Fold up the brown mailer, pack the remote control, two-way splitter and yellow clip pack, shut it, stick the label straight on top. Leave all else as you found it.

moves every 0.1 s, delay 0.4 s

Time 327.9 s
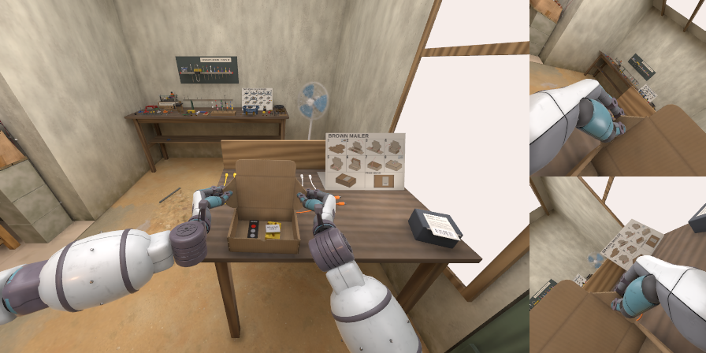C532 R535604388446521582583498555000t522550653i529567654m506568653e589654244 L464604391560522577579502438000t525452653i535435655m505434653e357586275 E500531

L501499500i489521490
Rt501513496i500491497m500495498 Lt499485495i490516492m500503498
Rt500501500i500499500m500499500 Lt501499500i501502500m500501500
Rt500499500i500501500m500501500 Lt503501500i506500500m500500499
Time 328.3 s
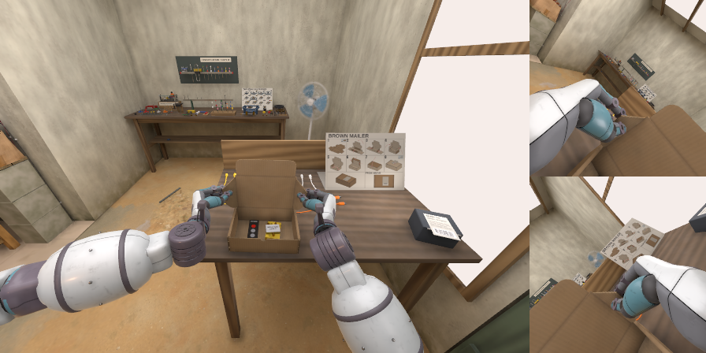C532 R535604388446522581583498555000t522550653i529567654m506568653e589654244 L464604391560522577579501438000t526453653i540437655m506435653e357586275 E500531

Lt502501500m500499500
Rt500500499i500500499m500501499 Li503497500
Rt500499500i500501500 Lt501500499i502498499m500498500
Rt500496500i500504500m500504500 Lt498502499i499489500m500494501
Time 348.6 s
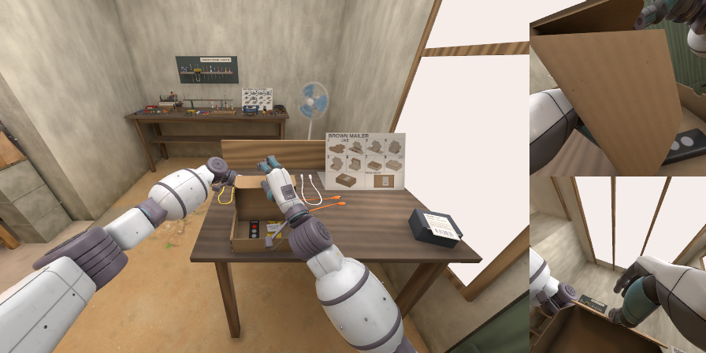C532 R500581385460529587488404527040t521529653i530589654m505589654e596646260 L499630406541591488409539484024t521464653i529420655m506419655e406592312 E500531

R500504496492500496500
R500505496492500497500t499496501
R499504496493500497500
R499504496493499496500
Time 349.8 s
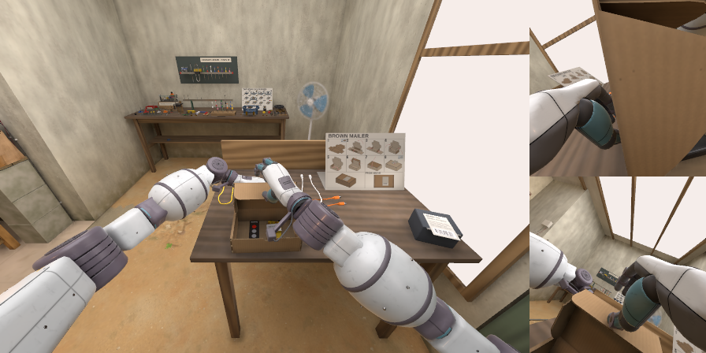C532 R499586379466560572475420555051t520522653i530594654m505593654e615626276 L499631406540591488409538484024t521464653i529420655m506419655e405592312 E500531

R500507496493501497500t501497500
R499507496494501497500
R499504498496500498500t501501500
Rt500503499
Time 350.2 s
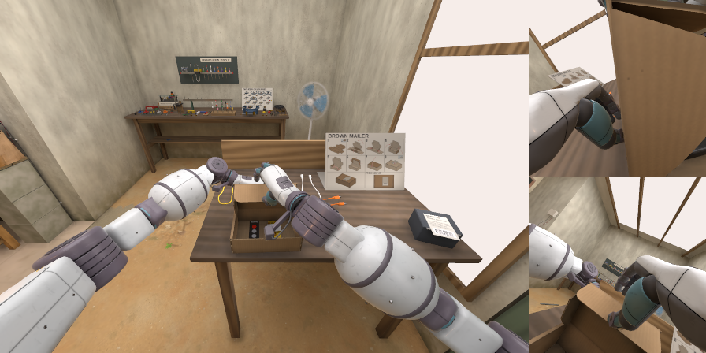C532 R499589377470570565472428564051t520522654i530594654m505593654e616621280 L499631406540591488409538484024t521464653i529420655m506419655e405592312 E500531

R500501501499500500500
Rt500502500
hold
R500498501i500499500
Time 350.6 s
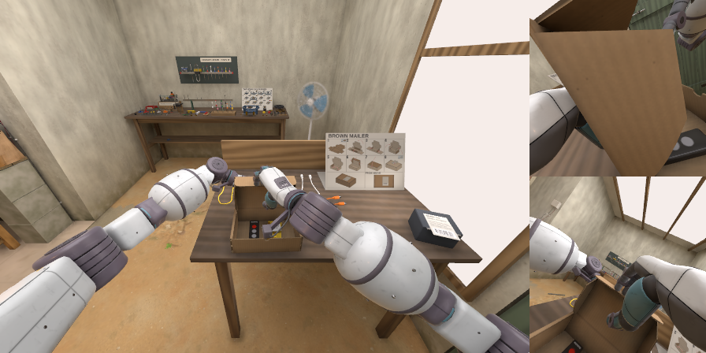C532 R499591376473574561470433568051t521522653i530594654m505594654e616620282 L499631406540591488409538484024t521464653i529420655m506419655e405592312 E500531

R500488502501500501500t500504500i500496500m501500500
R500478503503500502500t500505500
R501475501508500503500t500505500i500501500e502498501
R503475499512499505500t500502500i499500500m500499500e503506492
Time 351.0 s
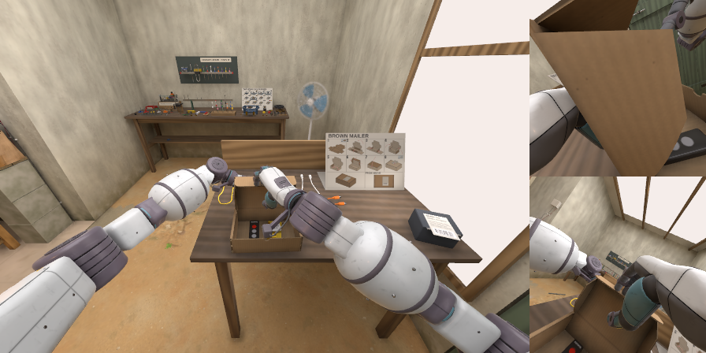C532 R499591376473574561470433568050t521523653i530593654m506594654e616620282 L499631406540591488409538484024t521464653i529420655m506419655e405592312 E500531

R504476499514499506500t500506499i499496500m499497500e500513486
R504477502515499507500t500501500i500499500m499499500e496515485
R505476512515500507500i500498500m500497500e493514489
R506477522515500506500i500501500m500499500e489513494
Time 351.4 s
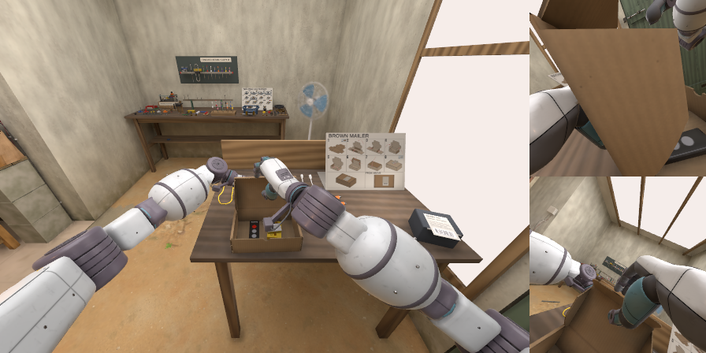C532 R499580376469566568473425560045t521528653i530592654m506593654e617619282 L499631406540591488409538484024t521464653i529420655m506419655e405592312 E500531

R508477529515499506500t501508498i500495499m500497499e486512498
R508480530513499506500t500500499i500499500m500499500e483512500
R505487519508500504500t500499500i500501500m500500501
R502495507t500503500i500499500m500499500
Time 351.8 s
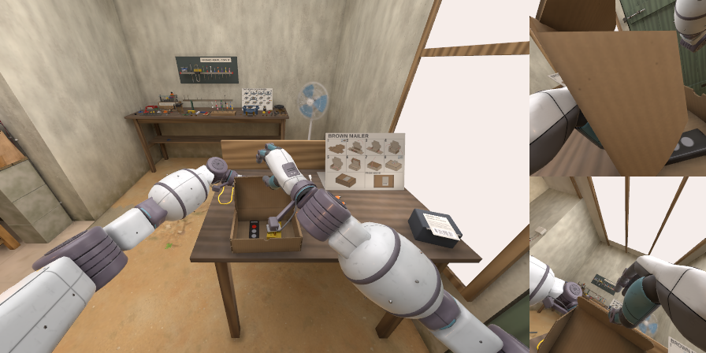C532 R501568383463544581481410540040t521529653i530589654m506590654e614625278 L499631406540591488409538484024t521464653i529420655m506419655e405592312 E500531

Rt501511498i500494499m500497499
Rt501512498i500492499m500496499
R500501500t499491501i500504501m500501501
R501503502496502499500t499484502i500508501m500504501
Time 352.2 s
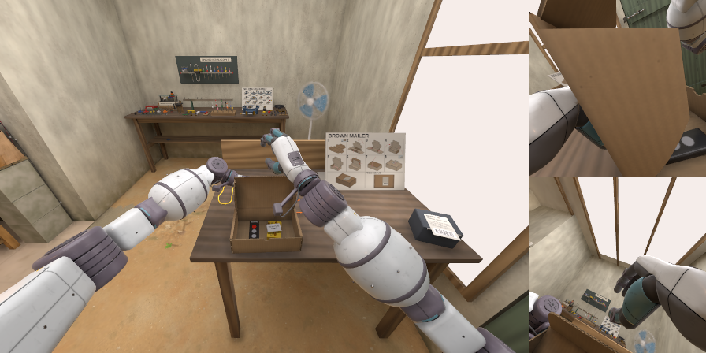C532 R503563390460535585485406532037t522532653i530588654m506590655e609627278 L499631406540591488409538484024t521464653i529420655m506419655e405592312 E500531

R501505503492503497500i500508501
R501505503490503496500
R501506503490503496500t500498500
R502506504490503496500
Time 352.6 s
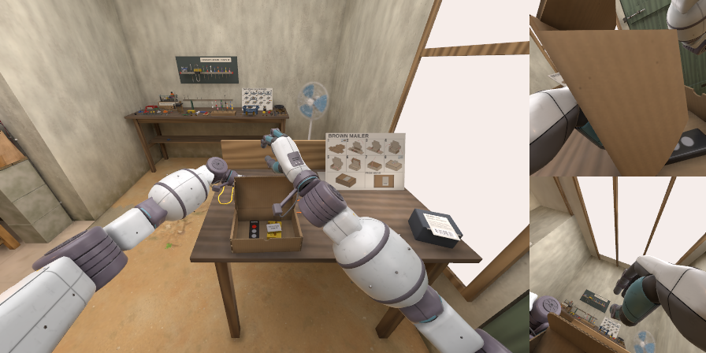C532 R503564391462537585486407534037t522531653i530588654m506589655e609627279 L499631406540591488409538484024t521464653i529420655m506419655e405592312 E500531

R502507504490504496500
R502506504490504496500e503483515
R500506503489503496500
R501505504489503496500
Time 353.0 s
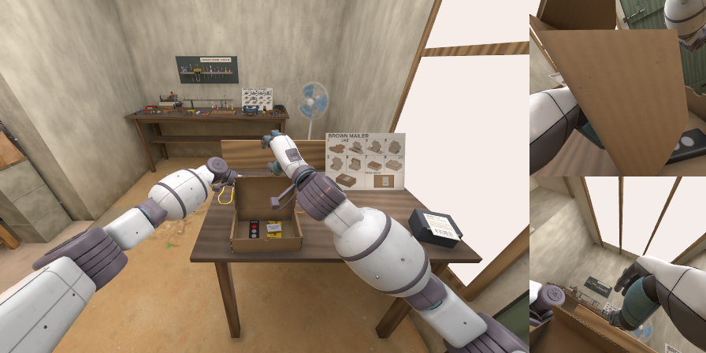C532 R504567392468551580482414548046t521525653i530591655m506591655e612620285 L499631406540591488409538484024t521464653i529420655m506419655e405592312 E500531

R501506504490503497500
R501506504490504497500
R501506503490503496500
R501505503491502496500
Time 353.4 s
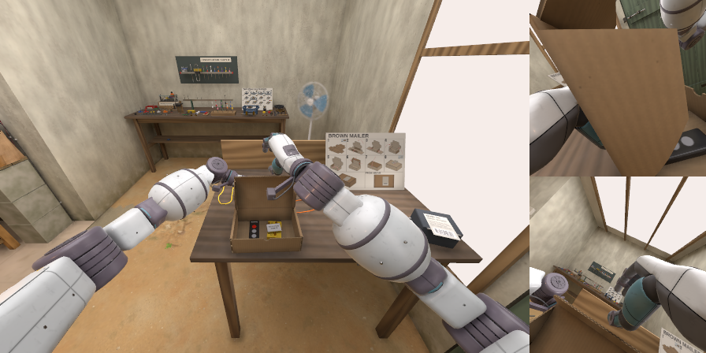C532 R505570393475564573480423561046t521525653i530591655m506591655e612613291 L499631406540591488409538484024t521464653i529420655m506419655e405592312 E500531

R501506502492501497500
R500506501492501498500
R499505500492500498500
R498504500492500498500
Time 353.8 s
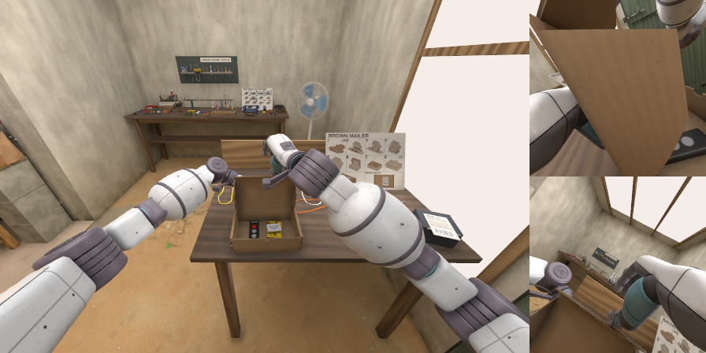C532 R506573394482575564479434572046t521525653i530591655m506591655e610609296 L499631406540591488409538484024t521464653i529420655m506419655e405592312 E500531

R499505500492500498500
R499506501492500498500e498490508
R500506501492500498500t500500501
R500505500493500498500
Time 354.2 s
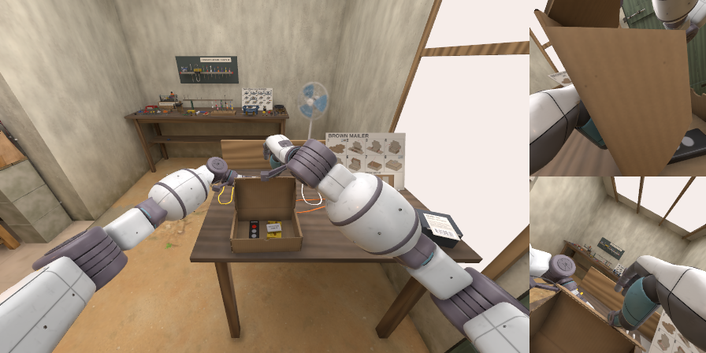C532 R505576394485582554478443579046t521525653i530591655m506591655e609606300 L499631406540591488409538484024t521464653i529420655m506419655e405592312 E500531

R500505501493500498500t500498501
R500506502492500498500
R500506502492500498500
R499506502493500498500t499497500
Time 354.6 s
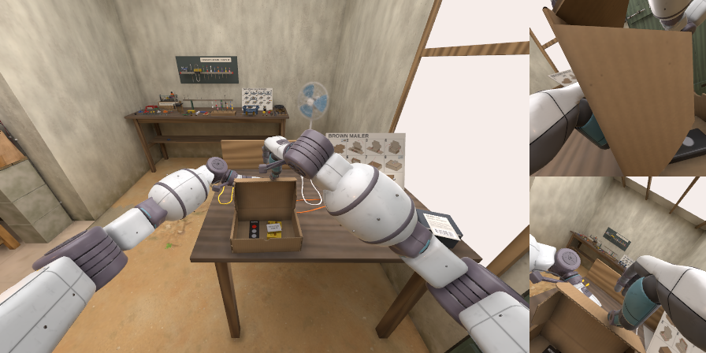C532 R505579394487589543476455586044t522527653i530591655m506591655e607602303 L499631406540591488409538484024t521464653i529420655m506419655e405592312 E500531

R499506502493500497500
R500506502492500497500
R500505503492500498500t498498500
R500506503493500498500t498498500
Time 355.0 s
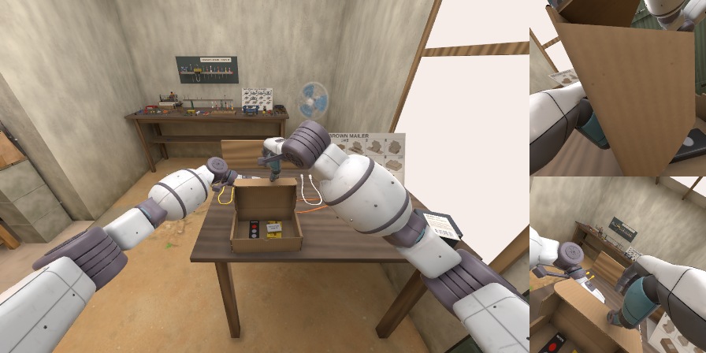C532 R505581394490593534475464590045t522526654i530591655m506591655e605599306 L499631406540591488409538484024t521464653i529420655m506419655e405592312 E500531

R500507502493500498500
R500507502493500498500
R500506502493500498500
R500507503493500498500
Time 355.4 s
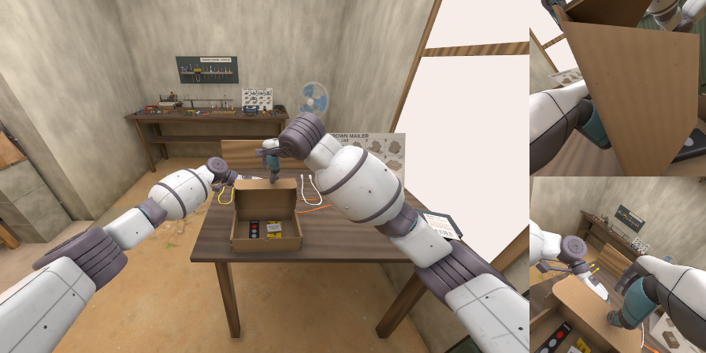C532 R505584395494597521474478594046t522525654i530591655m506591655e602596309 L499631406540591488409538484024t521464653i529420655m506419655e405592312 E500531

R499508502493500498500
R499508502493500498500t498499499
R500508502493500498500
R500508503493500497500e495492506
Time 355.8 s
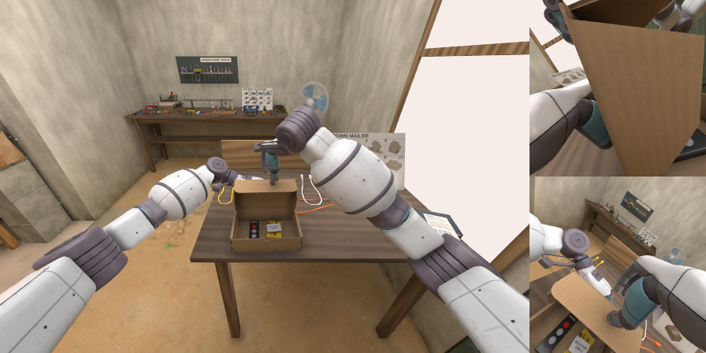C532 R505586395497599510473489596047t522524653i530591655m506591655e599594312 L499631406540591488409538484024t521464653i529420655m506419655e405592312 E500531

R500508502493500498500t499501500
R500505501496500499500
R500503501
Rt500502501
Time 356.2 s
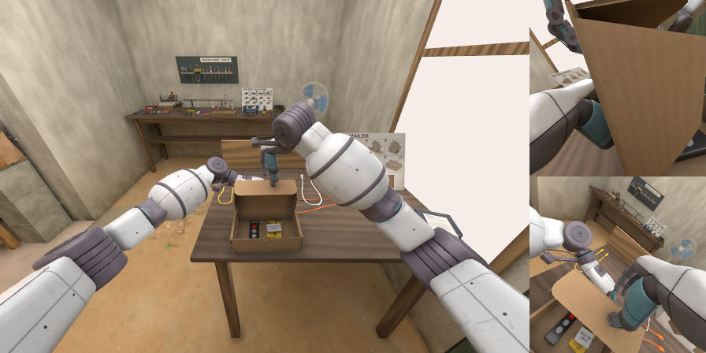C532 R505589395501600499473501596048t521523653i530591655m506591655e595591315 L499631406540591488409538484024t521464653i529420655m506419655e405592312 E500531

hold
R501503500i500498500m500498500
R499505492504500501500t501505500i500496500m500496500
R498507484507500502500t501504500i500499500m500499500
R499509480508500502500t502511498i500495499m500497499
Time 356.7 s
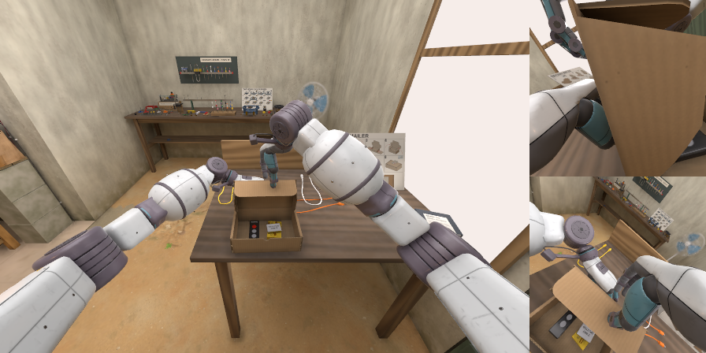C532 R505589395501600496473504596047t521523654i530591655m506591655e594590316 L499631406540591488409538484024t521464653i529420655m506419655e405592312 E500531

R500511480508500503500t503516497i500491498m500495498
R500512481508500503500t503515497
R500513482508500502500t502508499m500497500
R500513484508500502500t501493502i500504502m500503502
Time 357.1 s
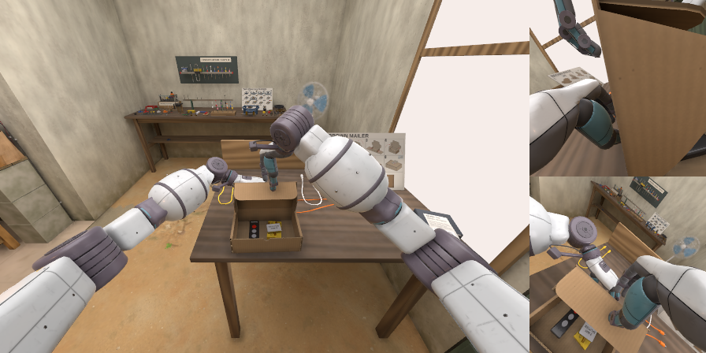C532 R504592389499600505473495596036t520530653i530586654m506587654e598595312 L499631406540591488409538484024t521464653i529420655m506419655e405592312 E500531

R500514486508500503500t501490502i500506502
R501514487508500503500t501490502
R501512488507500502500t500494501i501503500
R500508492505500501500i501501500
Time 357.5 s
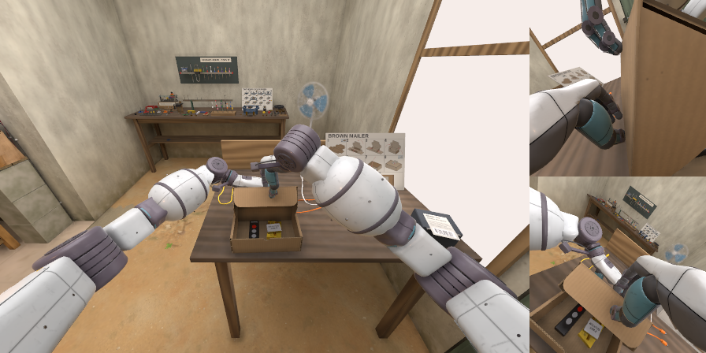C532 R505595382496599515474485595028t521536652i530583654m506584654e604602305 L499631406540591488409538484024t521464653i529420655m506419655e405592312 E500531

Ri500499500
Rt499500500
Ri500498500
Rt499502500
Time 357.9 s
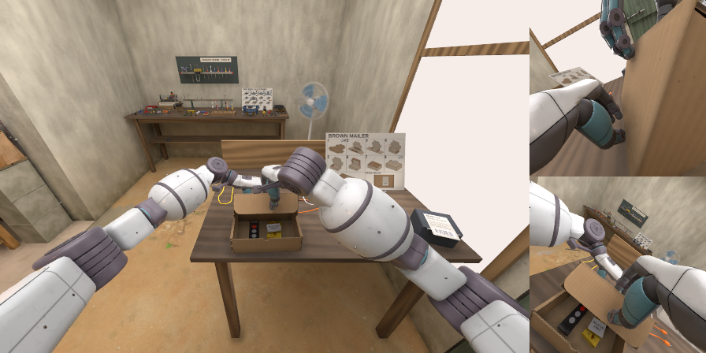C532 R505599378493597524475475594042t522526654i530589655m506587655e608607299 L499631406540591488409538484024t521464653i529420655m506419655e405592312 E500531

R500507498504499501500i500498499
R499512494507499502500t499503499i500497499e511509485
R499514492508499502500t500504499
R499513492508499502500
R498514493508498503500i500499500m500499500
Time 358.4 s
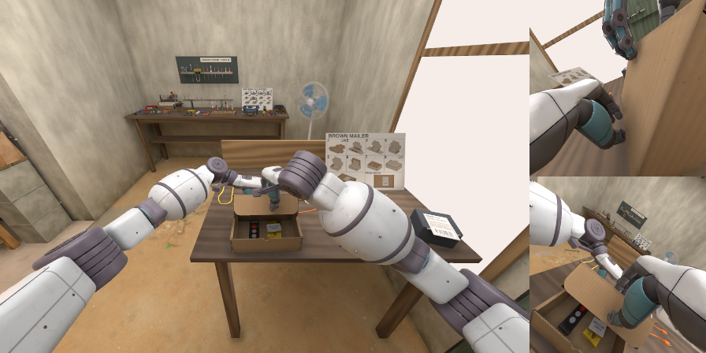C532 R505599378493597525475474593042t521525654i530588655m506587655e609608297 L499631406540591488409538484024t521464653i529420655m506419655e405592312 E500531

R497514494508498503500t501506499i500497499m500498499
R498513495508499502500t501507499i500496499m500497499
R498512495508499502500
R498512495508499502500 Li501499500
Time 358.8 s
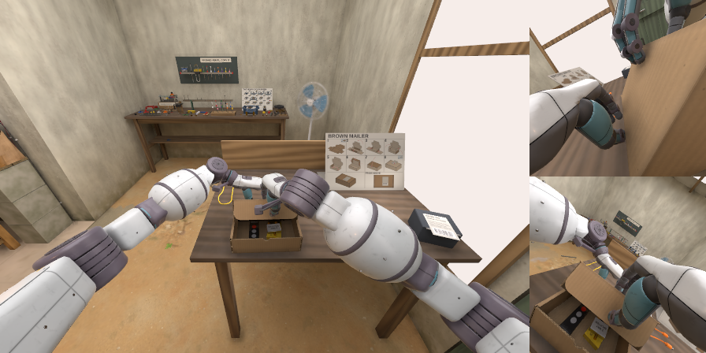C532 R504604375490593535475463590040t521526653i530587654m506587655e614614290 L499631406540591488409538484024t521464653i529420655m506419655e405592312 E500531

R498512496507499502500
R498508498505499502500
hold
hold
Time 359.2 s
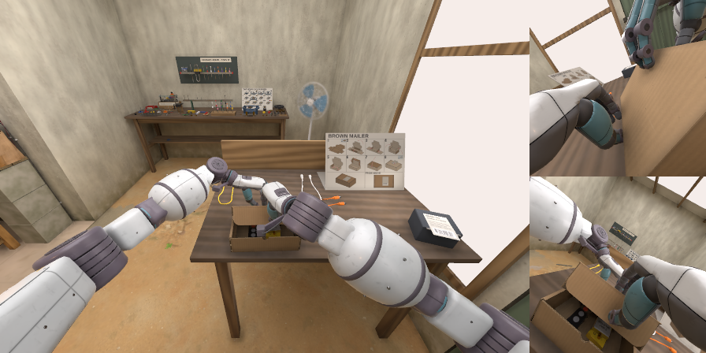C532 R504609372486587547475451584038t521527653i530586654m506584654e616619283 L499631406540591488409538484024t521464653i529421654m506419655e405592312 E500531

Li500498501
R499502501
R500504501502500501500
R500507502504500501500i500498500
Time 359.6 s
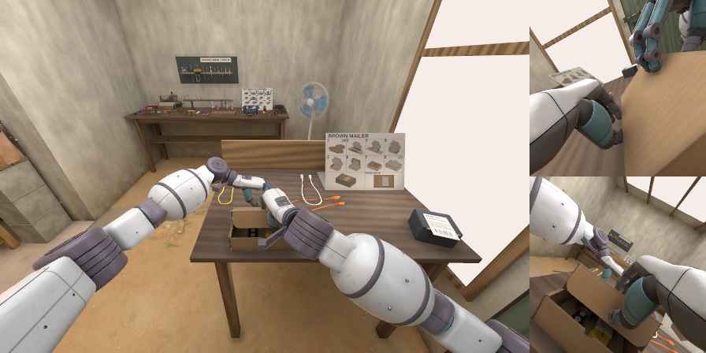C532 R503611372484585550475447581038t521527653i530586654m506584654e617621279 L499631406540591488409538484024t521464653i530421654m506419655e405592312 E500531

R500508502506500501500
R500508501506500502500t501505499 Li501498500
R500509500505500502500t501503500m500501500
R500508499506499501500i500499500
R500508498506499501500t501502500 Li500498500
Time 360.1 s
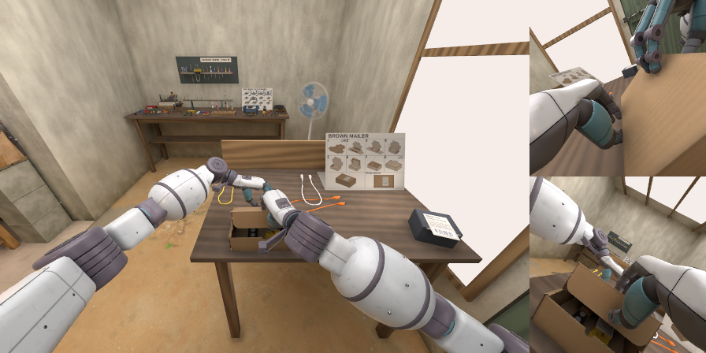C532 R504612372483582554476443579036t521528653i530586654m506584654e618623276 L499631406540591488409538484024t521464653i530420655m506419655e405592312 E500531

R500508497506500502500t501502500
R500507497506500502500t501501500e501509486
R499507497506500502500i499500500e501508487
R500507497505500502500
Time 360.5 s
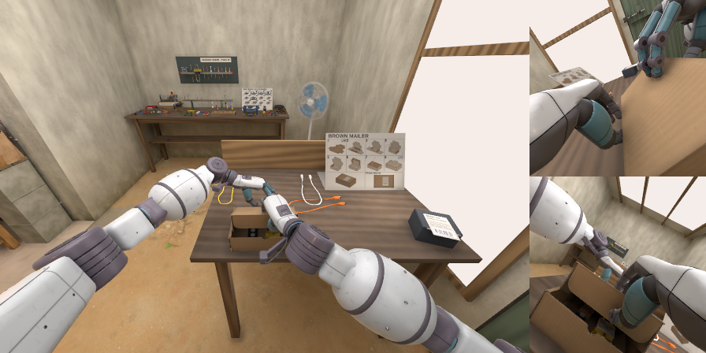C532 R504615371482578559476438575036t521529653i530586654m506585654e619627271 L499631406540591488409538484024t521464653i530420655m506419655e405592312 E500531

R500508496505500502500t500501500
R497507493502500501500i500499500
R495506490498500499500i501498500
R495502493494500498500i501497500
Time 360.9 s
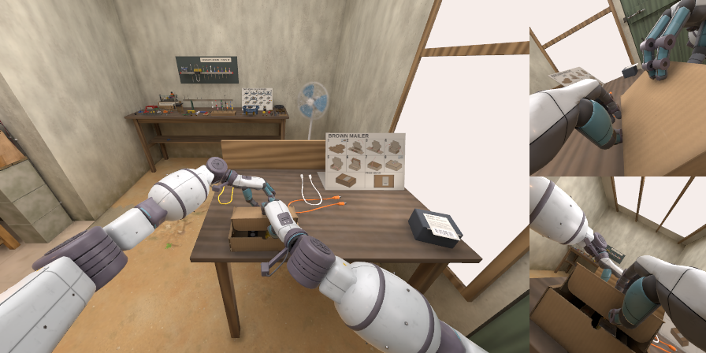C532 R504617370480573566479431569037t521529653i529587654m506585654e620630265 L499631406540591488409538484025t521464653i530419654m506419655e405592312 E500531

R497500497490500497500t500504499 Li500501500
R499499499488499496500
R500498499488499496500
R500498499488500496500i500496499m500498500e499485522
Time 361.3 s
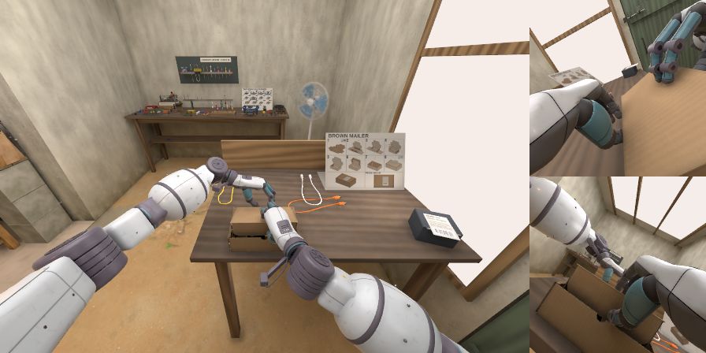C532 R503620367480573565479432570040t521527653i530589655m506587654e618632263 L499631406540591488409538484025t521464653i530418655m506419655e405592312 E500531

R500499499488500496500t500505500i500495499
R500500500488500496500m500497499
R500502500488500497500t500503500m500496499 L500500501
R500502500488500497500t500502500 L499493506
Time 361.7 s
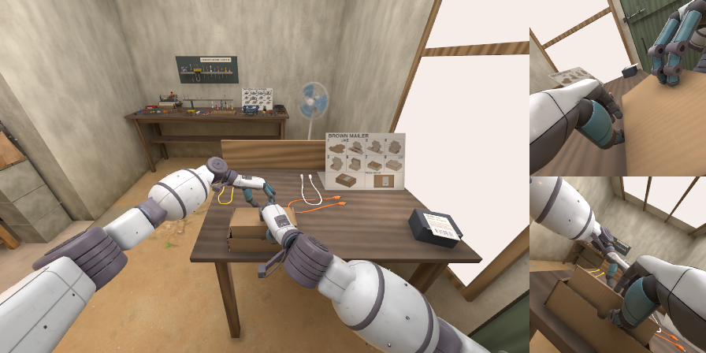C532 R503620366484584552475446580040t521527653i530588655m506587654e618626272 L499631406540591488409538484025t521464653i530419654m506419655e405592312 E500531

R500503499488500496500t500501500i500499500m500498500 L497485510
R500503499489500496500t500497500i500503500m500502500 L494476508
R499505499490500497500e495492514 L491471504
R499507500492500498500m500503500 L489467502
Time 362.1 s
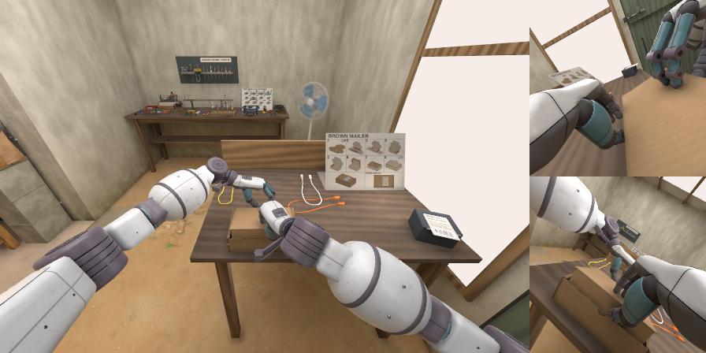C532 R503620365488592537473462588033t521532653i530585654m506585654e615622280 L499631406540591488409538484025t521464653i530419654m506419655e406591313 E500531

R500509499494500498500i500502501 L490471501e490485502
R500510499496500499500i500500501 L494483501
R500510500497500499500
Rm500499500
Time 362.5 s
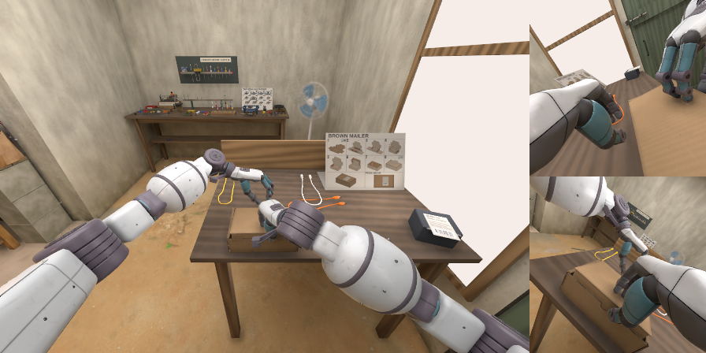C532 R503623364493598521471478593037t521529653i530587654m506587654e613619286 L495618409540591488409538484025t521464653i530419654m506419655e404586314 E500531

hold
R500502500 L500500500
Ri499499499
R500499500t500501500i500496499m500499500 L500497500
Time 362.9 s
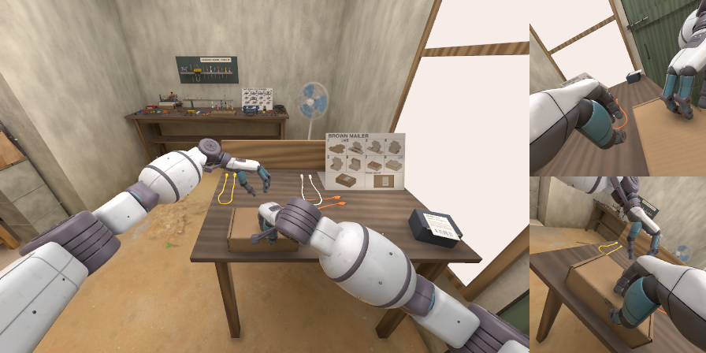C532 R503626363495598517471483594038t521529653i530588655m506588654e612619286 L494613410540591488409538484025t521464653i530419654m506419655e403583315 E500531

R503484499t500504500i500493499m500496500 L500483500
R507467497i500495500 L500467500
R519460496t500504500i500496500m500496500 L503458499500497502500e492478504
R532463497t500503500m500496500 L508460498500494505500
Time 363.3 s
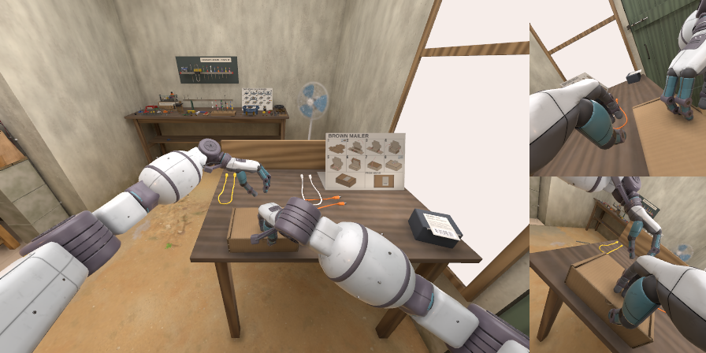C532 R503626363495598516471483594037t521529653i530587654m506587654e612619286 L494613409540591488409538484025t521464653i530419654m506419655e403583315 E500531

R542469498i500499500m500499500e533477493 L513471498500491508500
R546473498499501500500t500507498i500496499m500498499e536477487 L517485498500488511500
R548475499t500501500i500500501m500499500e537478483 L518493498500486512500
R548475499t500502500i500499500 L518492498501486511500
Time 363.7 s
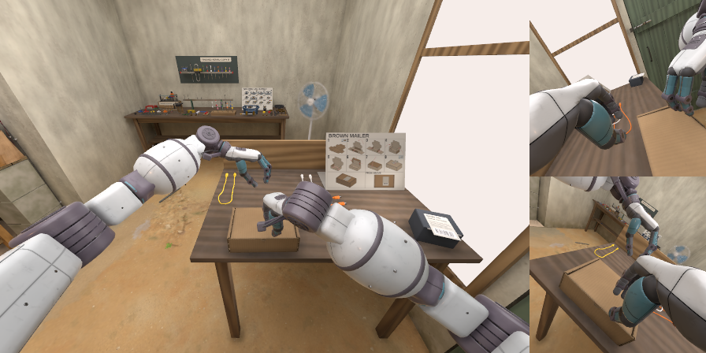C532 R513609362495598517471483594026t522534653i530580654m506581654e617613288 L496595409537593490408534478025t521464653i530419654m506419655e400575316 E500531

R548475498500501500500t500497501i500502501m500500501 L519493496502486510500
R548474498t500499501i500501500 L520492497503485509500
R548475498 L520495496505484507500
R548475499 L520498496508484504500e495483500
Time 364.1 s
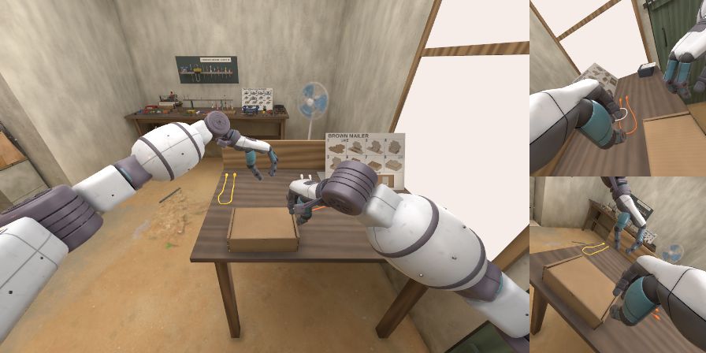C532 R534598361495599516472483594022t521537653i530579654m506580654e633603281 L503592409521598496410518460025t521464653i530419654m506419655e397565317 E500531

R547475499 L520499496509485502500
R547475499499501500500 L519500496510485501500
R548475499 L520500495511485499500
R548476498500501500500 L520500495512486497500
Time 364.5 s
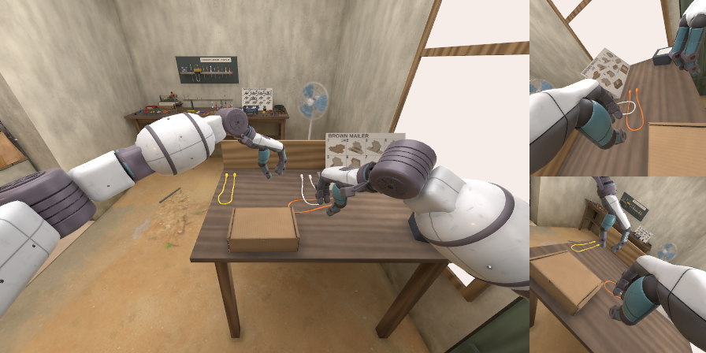C532 R552589361495598517472483594024t521536653i530580655m506580655e647593271 L510590408512599506419514443025t521464653i530419654m506419655e396557318 E500531

R545477498e522472472 L519501495512489495500
R540479499 L519501496513491493500
R523487500 L518501496514491492500e503527497
R507496500 L517502496514492491500e506532496
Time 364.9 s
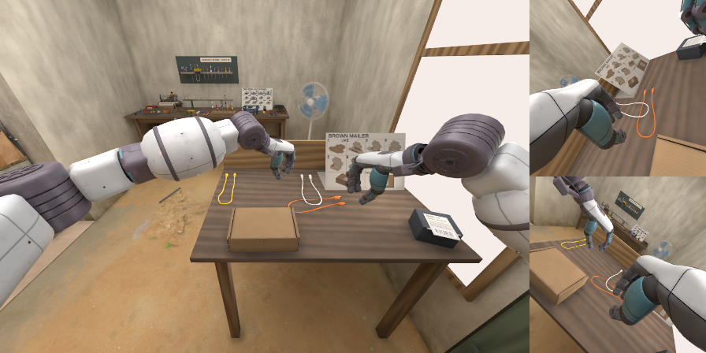C532 R573578360495599516473483595024t521536654i530580655m506580655e658582259 L519590407510597524433525429025t521464653i530419654m506419655e397556319 E500531

R500501501 L517504497514493490500e507539494
L517506497514495489500e509545492
L517507497514497488500e508549489
L516508497514499487500e509552485
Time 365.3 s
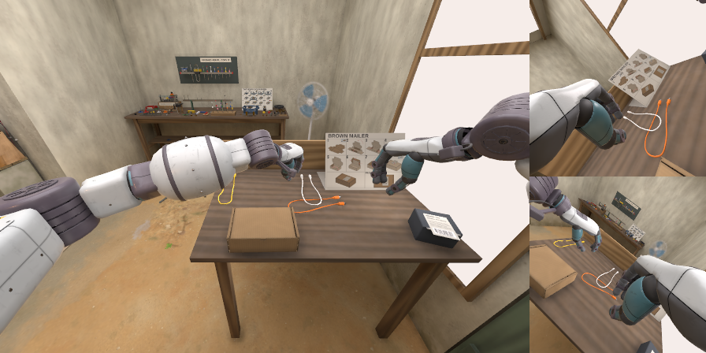C532 R584572360495598517473483595024t521536654i530580655m506580655e663575252 L527590406516588544447546429025t521464653i530419654m506419655e399567318 E500531

L515510497514500487500
L514510498514500487500
L514511498513500488500
L512510498511500490500
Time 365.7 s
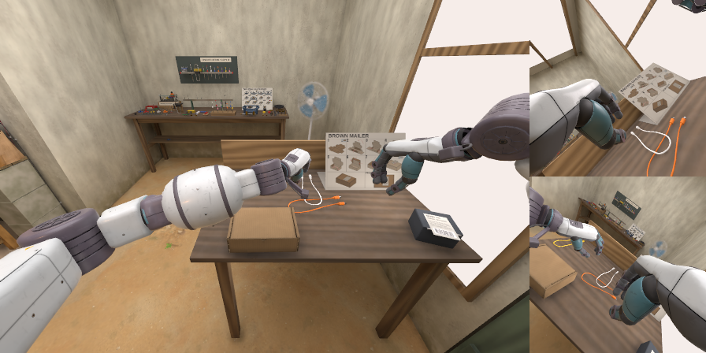C532 R584572360495599516473483595024t521536654i530580655m506580655e663575252 L535591405528574561460567438025t521464653i530419654m506419655e402586313 E500531

L507507500507500493500
hold
hold
hold
